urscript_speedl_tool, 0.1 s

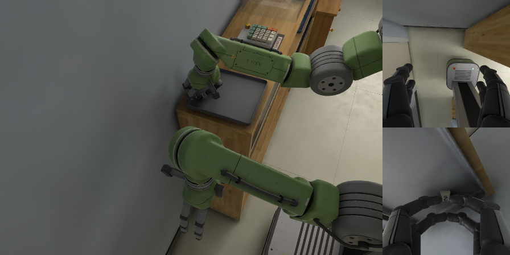R -37 732 650, -13 95 28, -91 0 -42, 11, tips 18 -14 131, 18 13 131, -18 7 130, -18 -6 130. L -33 687 248, 0 100 0, 43 0 90, 126, tips 18 74 147, 18 -74 147, -18 -74 147, -18 74 147. Base. Camera 749, -8 82 56, 100 9 0

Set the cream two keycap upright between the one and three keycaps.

speedl(in_tool([-0.014, -0.038, -0.013, -0.04, 0.00, -0.13]), a=5) # right
rq_move(255) # right
set_thumb([0.000, 0.000, 0.000]) # right
set_index([0.000, 0.000, 0.000]) # right
set_middle([0.000, 0.000, 0.000]) # right
set_ring([0.000, 0.000, 0.000]) # right
speedl(in_tool([0.000, 0.000, 0.000, 0.00, 0.00, 0.00]), a=5) # left
rq_move(0) # left
set_thumb([0.000, 0.000, 0.000]) # left
set_index([0.000, 0.000, 0.000]) # left
set_middle([0.000, 0.000, 0.000]) # left
set_ring([0.000, 0.000, 0.000]) # left
set_base([0.000, 0.000, 0.00])
